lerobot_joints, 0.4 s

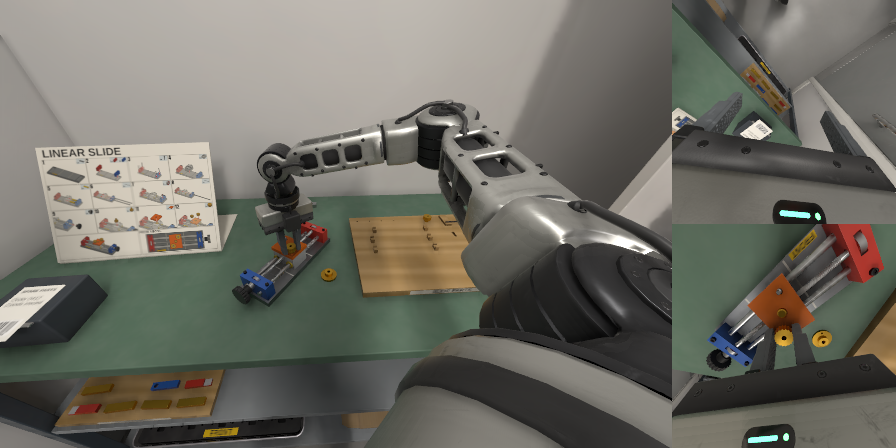R joints 103 49 -111 94 -82 78 53, 477 -257 80, 0 0 -100, -18 -98 0, 23. L joints -35 134 53 95 125 -94 38, 420 262 301, 0 0 -100, 0 100 0, 110. Torso joints 434. Base. Head -43 36. Camera 104 -60 443, 59 -55 -59, -68 -73 0
{"right_j1.pos": 102.7, "right_j2.pos": 48.8, "right_j3.pos": -111.5, "right_j4.pos": 94.0, "right_j5.pos": -82.3, "right_j6.pos": 77.7, "right_j7.pos": 53.3, "right_grip.pos": 21, "left_j1.pos": -34.9, "left_j2.pos": 133.9, "left_j3.pos": 52.6, "left_j4.pos": 95.5, "left_j5.pos": 125.3, "left_j6.pos": -93.8, "left_j7.pos": 38.2, "left_grip.pos": 100, "t1.pos": 433.9, "forward.pos": 0.0, "left.pos": 0.0, "turn_left.pos": 0.0, "pan.pos": -42.9, "tilt.pos": 36.0}

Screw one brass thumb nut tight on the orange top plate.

{"right_j1.pos": 104.1, "right_j2.pos": 48.4, "right_j3.pos": -113.7, "right_j4.pos": 94.0, "right_j5.pos": -81.3, "right_j6.pos": 76.5, "right_j7.pos": 105.4, "right_grip.pos": 0, "left_j1.pos": -35.0, "left_j2.pos": 133.8, "left_j3.pos": 52.5, "left_j4.pos": 95.6, "left_j5.pos": 125.2, "left_j6.pos": -93.7, "left_j7.pos": 38.3, "left_grip.pos": 100, "t1.pos": 435.0, "forward.pos": -0.1, "left.pos": 0.0, "turn_left.pos": 0.0, "pan.pos": -42.9, "tilt.pos": 36.0}
